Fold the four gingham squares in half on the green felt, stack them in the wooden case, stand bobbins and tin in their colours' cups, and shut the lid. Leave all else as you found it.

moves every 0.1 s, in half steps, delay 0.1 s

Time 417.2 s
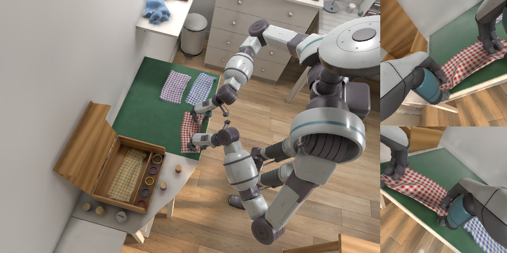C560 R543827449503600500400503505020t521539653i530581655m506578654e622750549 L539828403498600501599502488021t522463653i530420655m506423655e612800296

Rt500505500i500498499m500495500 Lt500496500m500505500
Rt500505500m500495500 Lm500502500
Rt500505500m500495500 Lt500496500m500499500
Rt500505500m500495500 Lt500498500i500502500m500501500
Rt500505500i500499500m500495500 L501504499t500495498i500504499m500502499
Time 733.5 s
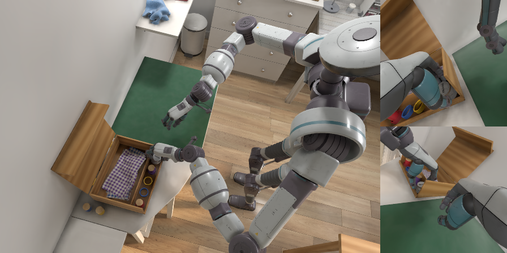C560 R501810426474596486416471455017t522539653i530577655m505576655e599741541 L484819385469595506593531481045t521480653i529414655m506415654e576765272

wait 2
L501498499501500504500
L503496497503500508500
L504496496503500514500
L504492496503500514500
L506494497503500514500t500501500
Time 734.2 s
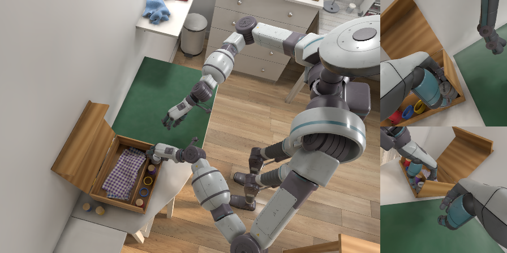C560 R501810426474596486416471455017t522539653i530577655m505576655e599741541 L484819384463593508591538481044t521479653i529414655m506415654e579766271

L503494497503500511500t500502500
hold
L500500500500500503500
L500500500
Lt500501500
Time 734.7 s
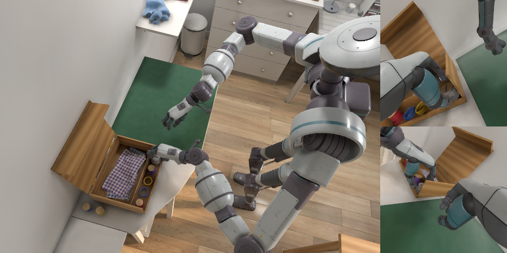C560 R501810426474596486416471455017t522539653i530577655m505576655e599741541 L484818384457590509588544482045t520481653i529414655m506415654e581767270

hold
L497500500e493494499
L494500500
L492500500
L494500500
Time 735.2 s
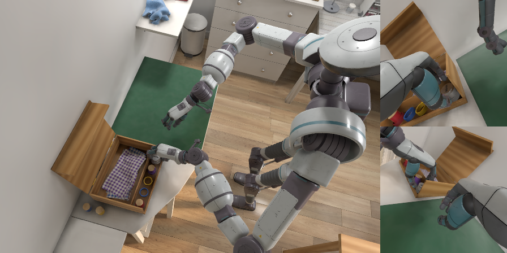C560 R501810426474596486416471455017t522539653i530577655m505576655e599741541 L484818384457590509588544482046t520481653i529414655m506415654e580767270

L494498500
L494498500
L493500502
hold
L496500501
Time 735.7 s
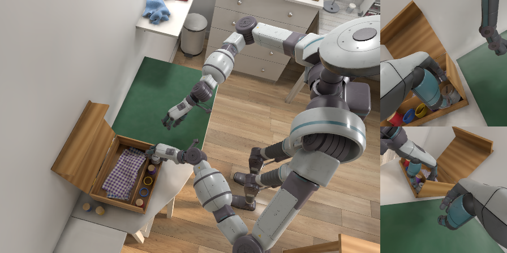C560 R501810426474596486416471455017t522539653i530577655m505576655e599741541 L482817384457590509588544482046t520481653i529414655m506415654e580767271

hold
hold
hold
L504492499
L506482497
L504472496499500499500
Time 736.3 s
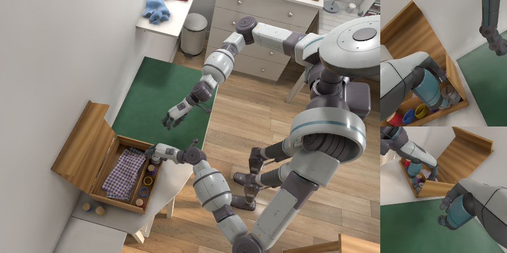C560 R501810426474596486416471455017t522539653i530577655m505576655e599741541 L482816384457590509588544482046t520481653i529414655m506415654e580766270

L500468494499502496500
L497466494499502496500
L494468494499502496500
L496476493499500496500
L497480494
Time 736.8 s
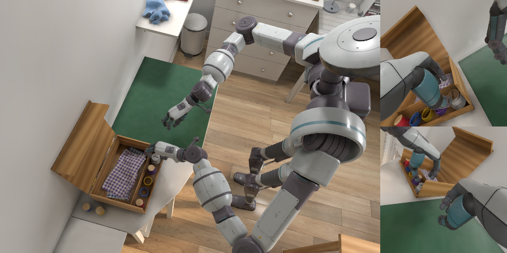C560 R501810426474596486416471455017t522539653i530577655m505576655e599741541 L482809382460591508589541480046t520481653i529414655m506415654e577761268

L499490499500500497500
hold
hold
L500500500
Lt501494500i500495500m500494500
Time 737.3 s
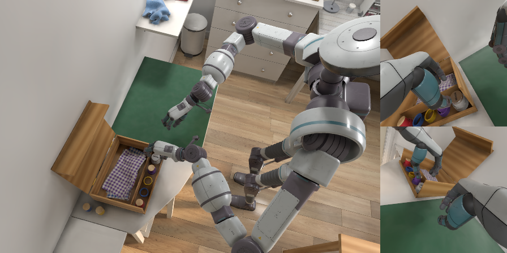C560 R501810426474596486416471455017t522539653i530577655m505576655e599741541 L482807382461592508590539480046t520481653i529414655m506415654e576760267

L497496494
L493494490
L486488483500500497500e490476487
L480486475500502494500
L472480465498502493500t500499500
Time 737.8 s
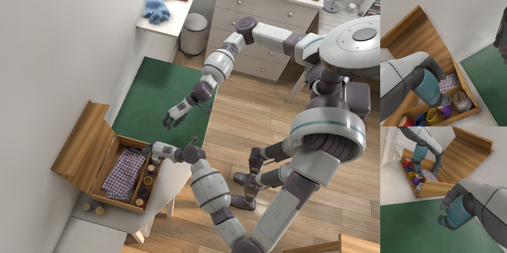C560 R501810426474596486416471455017t522539653i530577655m505576655e599741541 L479805379463593508590538480046t521476653i529409655m506409654e575756265

L467476460498502493500
L462476455498500493500
L459480453498500493500
L457484450498500493500
L455486449498502493500
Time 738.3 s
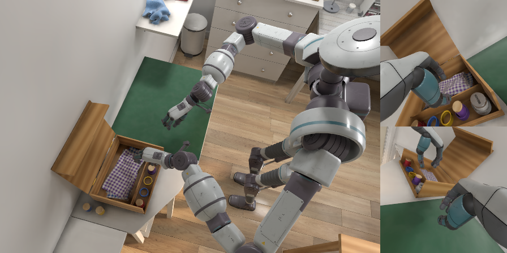C560 R501810426474596486416471455017t522539653i530577655m505576655e599741541 L470800367469595507592532479045t521475653i529409655m506409654e573746260

L454486447498500493500
L454488447498500493500e493460485
L455488449500500494500e493462487
L454490447499500496500
L452494446497500494500
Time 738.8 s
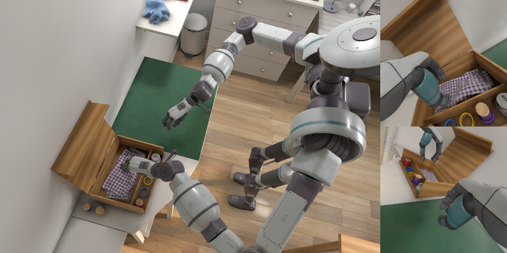C560 R501810426474596486416471455017t522539653i530577655m505576655e599741541 L459797354474596506594527478045t521475653i529409655m506409654e572737257

L451494447498502493500
L451492447
L451496447500500494500
L451496447499500496500
L449498449497500494500
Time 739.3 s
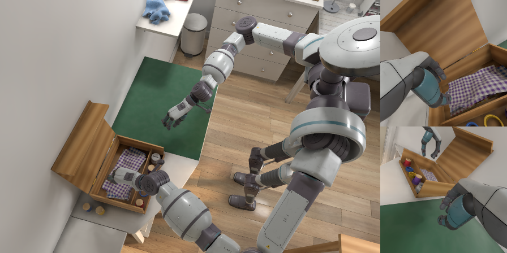C560 R501810426474596486416471455017t522539653i530577655m505576655e599741541 L447796340480598505595521477045t521475653i529409655m506409654e569733256

L449500449497500494500
L448502447498500493500
L449504446500500494500
L448506447499500496500
L451508450497500494500e476498516
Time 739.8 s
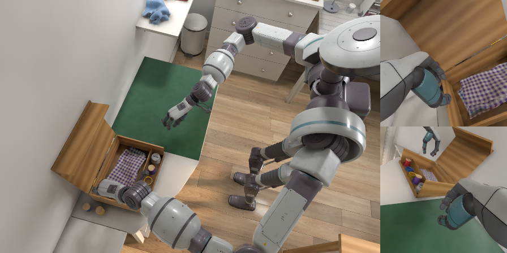C560 R501810426474596486416471455017t522539653i530577655m505576655e599741541 L434796326485599504596516477045t521475653i529409655m506409654e565732259

L451510456497500494500e473500519
L457518464499498496500
L464526471499498496500
L471534478
L477536483499500499500
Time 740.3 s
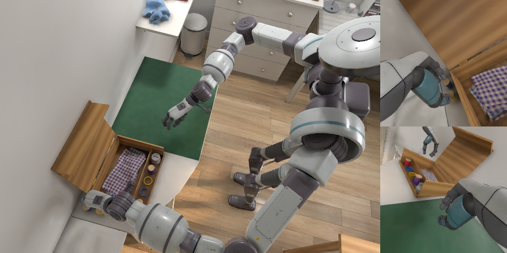C560 R501810426474596486416471455017t522539653i530577655m505576655e599741541 L424802317490599503597511477045t521475653i529409655m506409654e559734265

L487532490
L491522495
L496512496
hold
hold
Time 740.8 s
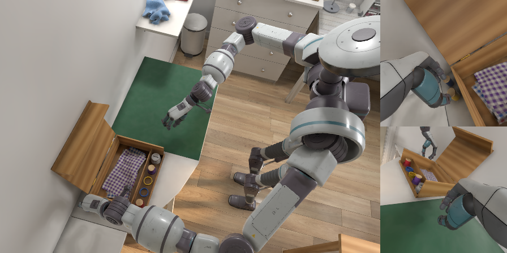C560 R501810426474596486416471455017t522539653i530577655m505576655e599741541 L422807316490599503597510477045t521475653i529409655m506409654e557736267

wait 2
L501504501
L501508501
L500512503
L499518501
L500524503499500499500
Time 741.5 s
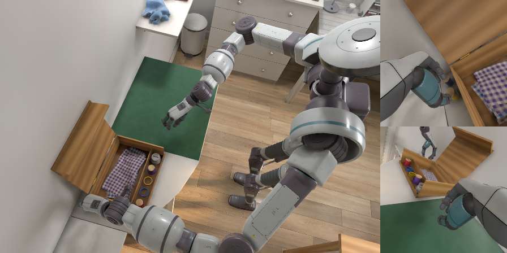C560 R501810426474596486416471455017t522539653i530577655m505576655e599741541 L422809316490599503597511477045t521475653i529409655m506409654e557737267

L501528501
L501528501
L500528500
L501528501
L501526501
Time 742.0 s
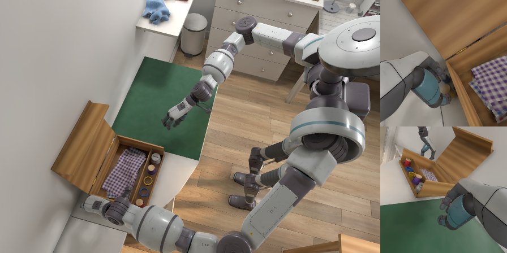C560 R501810426474596486416471455017t522539653i530577655m505576655e599741541 L422816316491600502597510477045t521475653i529409655m506409654e557740269

L500526500
L499522501
L500516500
L500510500
hold
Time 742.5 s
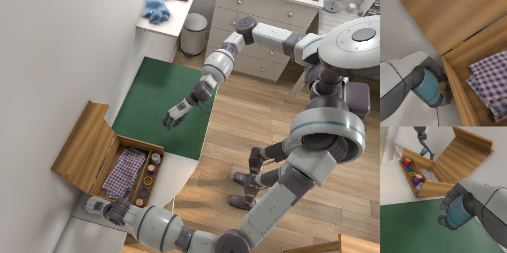C560 R501810426474596486416471455017t522539653i530577655m505576655e599741541 L422821316491600502597510477045t521475653i529409655m506409654e557743271

hold
L500500500
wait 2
Lt500497500i500504500m500503500
Lt500493500i500507500m500507500
Lt500490500i500510500m500510500
Lt500489500m500511500
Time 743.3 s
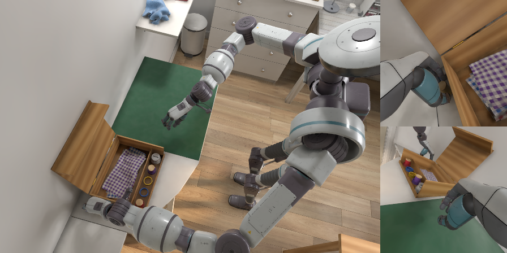C560 R501810426474596486416471455017t522539653i530577655m505576655e599741541 L422821317490600502597510477033t521469653i529416655m506415654e557743271

Lt500497500i500506500m500505500
Lt500501500i500502500m500500499
Lt500497499i500503499m500500499
Lt501492498i500504498m500501499
hold
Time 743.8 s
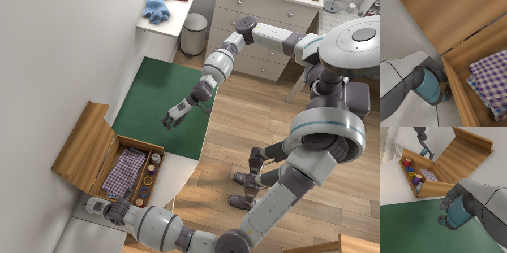C560 R501810426474596486416471455017t522539653i530577655m505576655e599741541 L422821317490600502597510477027t521467653i530420654m506418654e557743271

Li500504499m500503499
Lt500495499
hold
hold
hold
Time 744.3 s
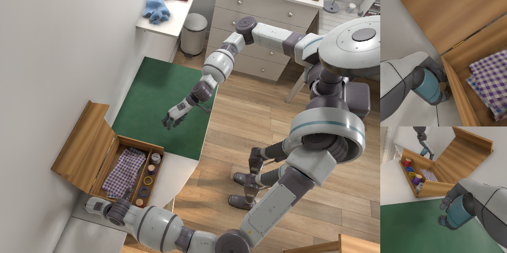C560 R501810426474596486416471455017t522539653i530577655m505576655e599741541 L422821317490600502597510477026t521466653i530420654m506419654e557743271

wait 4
L500496500
L500488500
L501478499
L501470499
L501460499e501476487
L501452499
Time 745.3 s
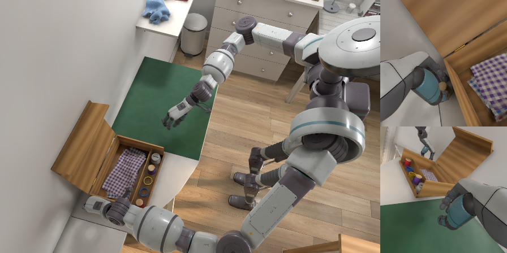C560 R501810426474596486416471455017t522539653i530577655m505576655e599741541 L423816316490600502597510477026t521466653i530420654m506419654e557740269

L504444499
L507446498
L510444501
L513444501501500501500
L517450502
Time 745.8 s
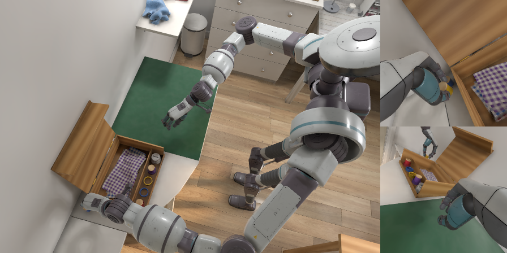C560 R501810426474596486416471455017t522539653i530577655m505576655e599741541 L424801316490599502597510477026t521466653i530420654m506419654e559734264

L520460505
L527468515501502501500
L533474523
L542478532
L546482536501500501500
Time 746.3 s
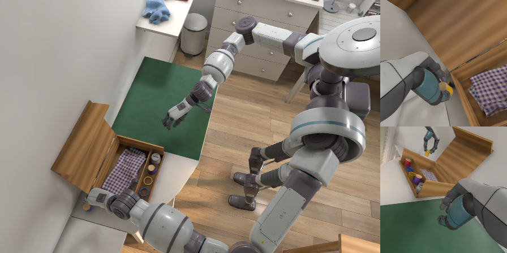C560 R501810426474596486416471455017t522539653i530577655m505576655e599741541 L432793321488599503596512476026t521466653i530420654m506419654e563730259

L546490536
L543496533t500493498i500504499
L542502535500502500500t500492498i500505499
L542504535t500493499i500504499e512490487
L543508533501500501500t500494499m500502500
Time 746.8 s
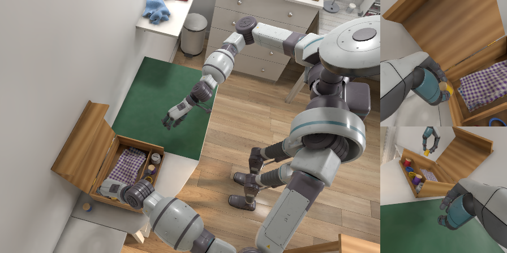C560 R501810426474596486416471455017t522539653i530577655m505576655e599741541 L443792330487599503596513476026t521466653i530420654m506419654e568728255

L543506533501500501500
L545510534
L543510533501502501500
L543514533t501494499
L542512532
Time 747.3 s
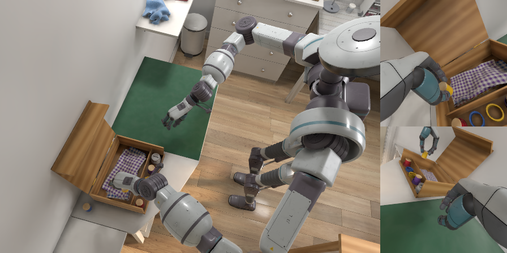C560 R501810426474596486416471455017t522539653i530577655m505576655e599741541 L454794338485599504596515476026t521466653i530420654m506418655e571728253

L542514532500500500500
L543514530
L544516532501500501500
L544518532
L544522529
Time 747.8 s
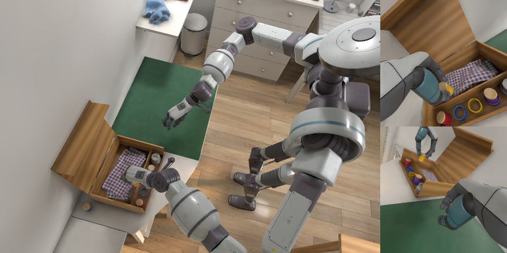C560 R501810426474596486416471455017t522539653i530577655m505576655e599741541 L464798347484599505596516476026t521466653i530420654m506419655e574729252

L543524527499502501500
L539528526500502503500
L534532525
L526538519
L517540517e500520508
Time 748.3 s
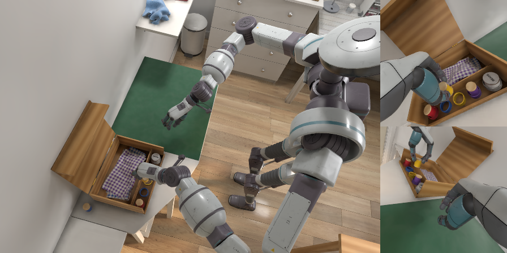C560 R501810426474596486416471455017t522539653i530577655m505576655e599741541 L474806353483598505595518475026t521466653i530420654m506419655e576734252

L512540511e499518510
L504534507e499514507
L501526501
L500518500
hold
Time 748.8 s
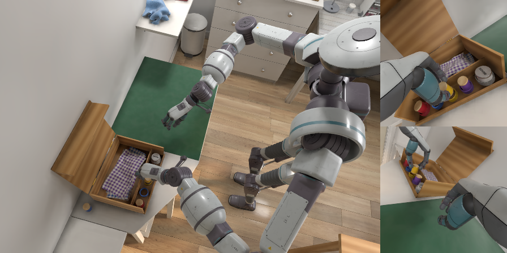C560 R501810426474596486416471455017t522539653i530577655m505576655e599741541 L475814355483598505595518475026t521466653i530420654m506419655e575737254

hold
L500500500
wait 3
L501504499
L501506499
L501506499
L500506500
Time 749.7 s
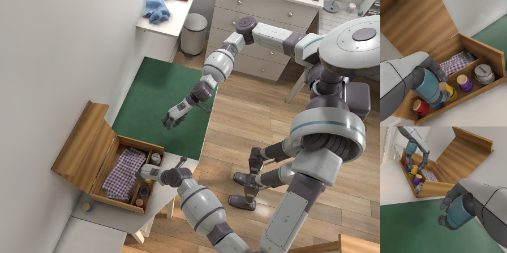C560 R501810426474596486416471455017t522539653i530577655m505576655e599741541 L475815354483598505595518475026t521466653i530420654m506419655e576738254

L500506500
L500508500
L500506500
L500506500
L500506500
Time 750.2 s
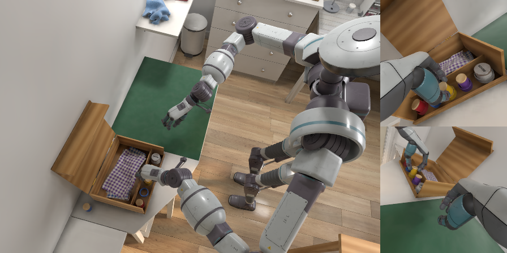C560 R501810426474596486416471455017t522539653i530577655m505576655e599741541 L475816354483598505595518475026t521466653i530420654m506419655e576739255

L500508500
L500508500
hold
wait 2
Lt500497500i500502500
Lt500501500i500501500m500501500
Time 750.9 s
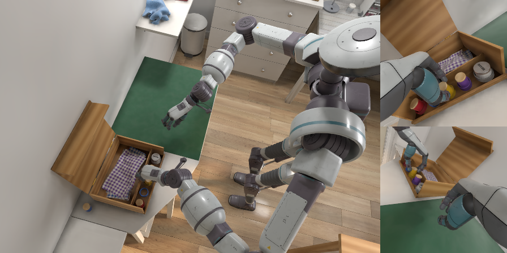C560 R501810426474596486416471455017t522539653i530577655m505576655e599741541 L475818354483598505595518475026t521466653i530420654m506419655e576739255

Li500499500m500499500
hold
Lt500500499i500498500m500498500
Lt500501500i500498500m500498500
Lt500503500i500497500m500496500
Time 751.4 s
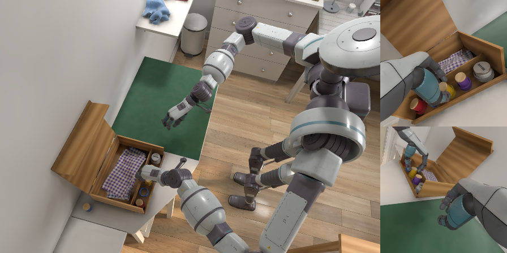C560 R501810426474596486416471455017t522539653i530577655m505576655e599741541 L475818354483598505595518475029t521468653i530419655m506418654e576739255

Lm500495500
Lt500501500
L500502500m500496501
Lm500496501
L500500500
L500498500
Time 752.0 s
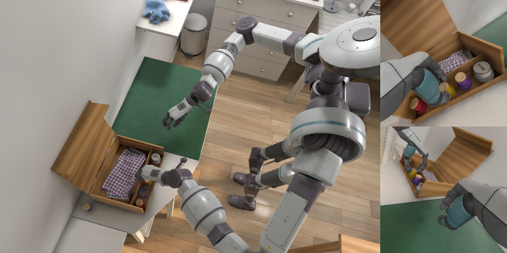C560 R501810426474596486416471455017t522539653i530577655m505576655e599741541 L476818354483598505595518475034t521470653i530416655m506415654e576739255

L500496500
L500492500m500497501
L500486500m500498501
L500480500i500499500m500501500
L500478500m500502500
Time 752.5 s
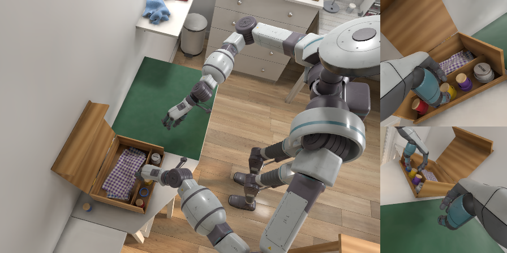C560 R501810426474596486416471455017t522539653i530577655m505576655e599741541 L475815354483598505595518475036t521470653i530416655m506412655e576738254

L499478499i500499500
L497478497m500502500
L497476497
L494478497500498500500
L493480496
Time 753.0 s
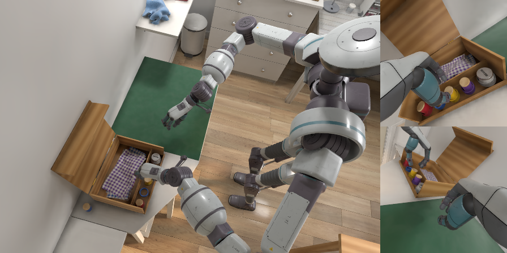C560 R501810426474596486416471455017t522539653i530577655m505576655e599741541 L475809354483598505595518475035t521470653i530415655m506414655e576735253

L493482496
L493486496
L494490497499500499500
hold
hold
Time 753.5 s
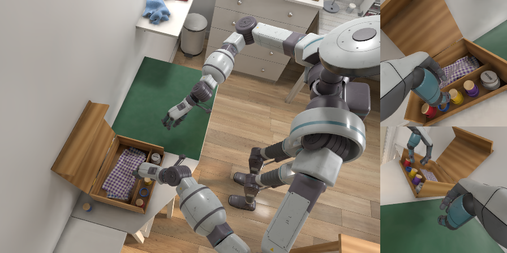C560 R501810426474596486416471455017t522539653i530577655m505576655e599741541 L473806353483599504595517476035t521470653i530415655m506415655e575734253

hold
L500500500
Lt500501500i500498500m500498500
L496496496t500504500i500495500m500495500
L491492492
L484488485
L478484479
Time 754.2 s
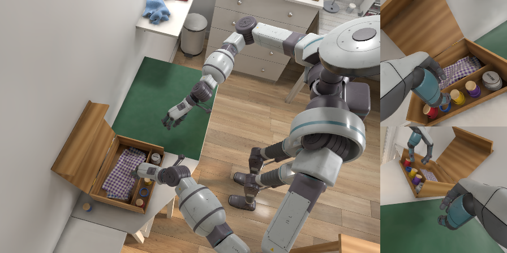C560 R501810426474596486416471455017t522539653i530577655m505576655e599741541 L472805351483599504595517476043t521474653i530410655m506410655e575733252

L468478472
L461474468501500499500
L455476463
L453480460
L451486459
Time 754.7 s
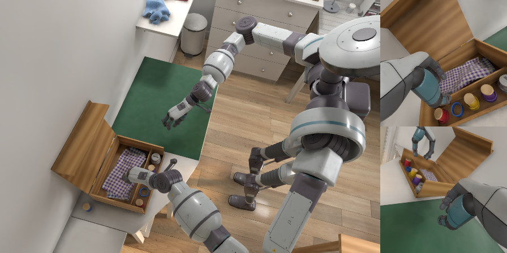C560 R501810426474596486416471455017t522539653i530577655m505576655e599741541 L462799343484599504596516476043t521474653i530410655m506410655e574729252

L451490456e490486502
L451492456500500500500
L450492454
L448494456499498499500
L448494456
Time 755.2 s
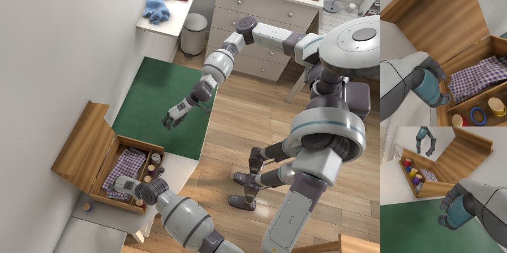C560 R501810426474596486416471455017t522539653i530577655m505576655e599741541 L449797331485599504596516476043t521474653i530410655m506410655e572727252

L447496460
L445498461
L443498464
L443500467
L440504473
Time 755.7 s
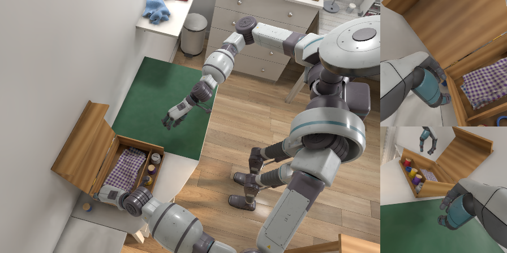C560 R501810426474596486416471455017t522539653i530577655m505576655e599741541 L436796322486599504596515476043t521474653i530410655m506410655e567729256

L437508473
L433514477
L432520482
L438522493e458520546
L445526502e461518546
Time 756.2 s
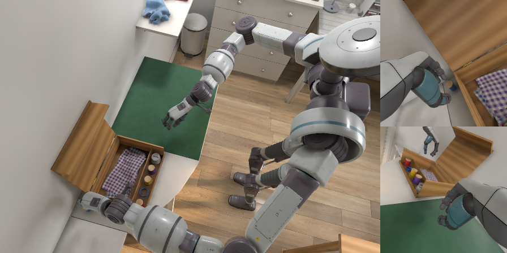C560 R501810426474596487416471455017t522539653i530577655m505576655e599741541 L419800316486599504596515476043t521474653i530410655m506410655e557734266

L451530508499498501500e464520546
L458540512
L465538511
L472532509
L482526505
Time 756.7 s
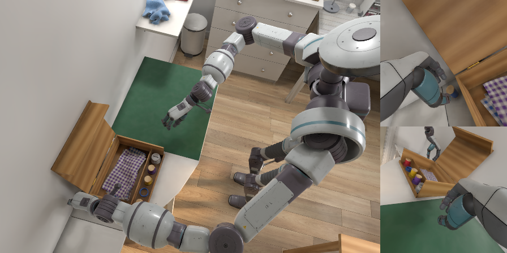C560 R501810426474596486416471455017t522539653i530577655m505576655e599741541 L409809318486599504596515477043t521474653i530410655m506410655e549739277

L490520504
L493508502
hold
hold
hold
L501502501
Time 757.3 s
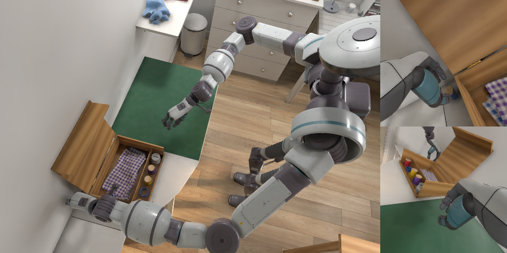C560 R501810426474596486416471455017t522539653i530577655m505576655e599741541 L407811319485599503596515477043t521474653i530410655m506410655e548741280

L501506501
L500512503
L499518501
L499520501
L500522500
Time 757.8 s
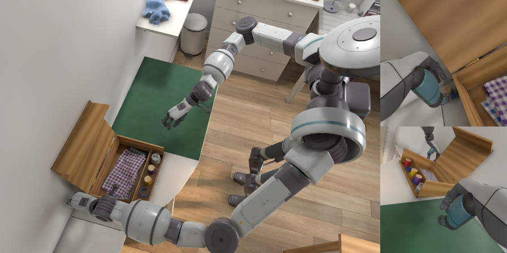C560 R501810426474596486416471455017t522539653i530577655m505576655e599741541 L407815320485599503596515477043t521474653i530410655m506410655e548742281

L500522500
L499522501
L499520501
L499518501
L500514500
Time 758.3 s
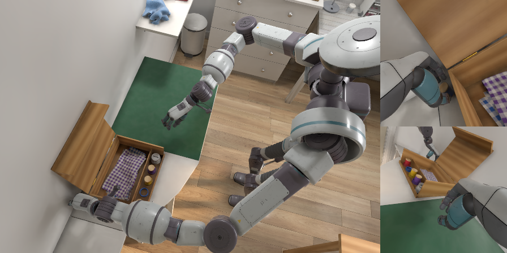C560 R501810426474596486416471455017t522539653i530577655m505576655e599741541 L407820320485599503596515477043t521474653i530410655m506410655e547745283

L500510500
hold
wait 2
Lt500497500i500502500m500503500
Lt500494500i500505500m500506500
Lt500491500i500508500m500509500
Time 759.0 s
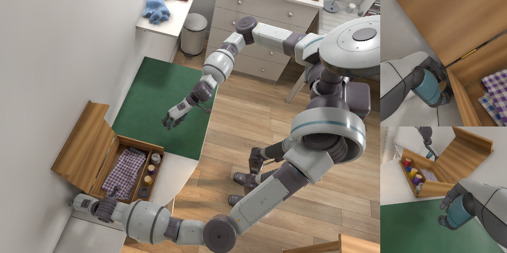C560 R501810426474596486416471455017t522539653i530577655m505576655e599741541 L407821320485599503596515477041t521473653i530411655m506411655e547745284

Lt500490500i500510500m500506500
Lt500496500i500505500m500506500
Lt500501500i500501500m500501500
Lt501498499i500502499m500502499
Lt501493498i499504498m500502498
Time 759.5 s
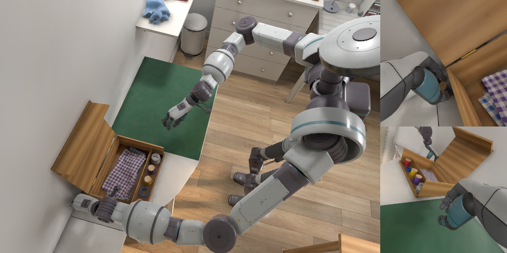C560 R501810426474596486416471455017t522539653i530577655m505576655e599741541 L407821320485599503596515477028t521467653i530418655m506418655e547745284

Lt501490498i499505499m500503499
Lt501491498
Li500505499m500503499
Lt500492498i500506498
hold
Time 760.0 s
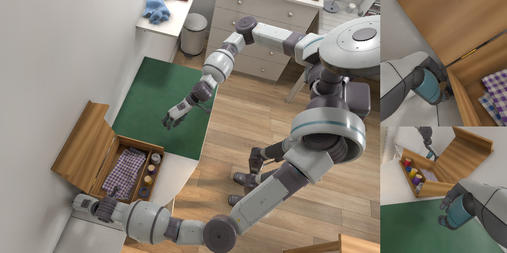C560 R501810426474596486416471455017t522539653i530577655m505576655e599741541 L407821320485599503596515477026t522465653i530419655m505419654e547745284

hold
hold
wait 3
L500494500
L501488499
L501478499
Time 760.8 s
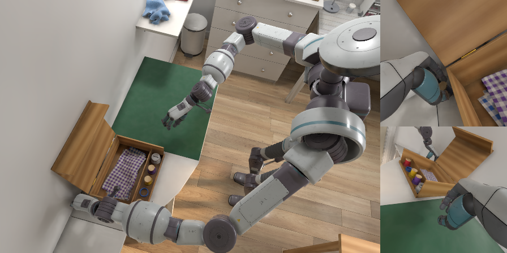C560 R501810426474596486416471455017t522539653i530577655m505576655e599741541 L407821320485599503596515477026t521466653i530419654m505419654e547745283

L503470497
L506460497
L508454497
L514452494e511474469
L520452494e515472464
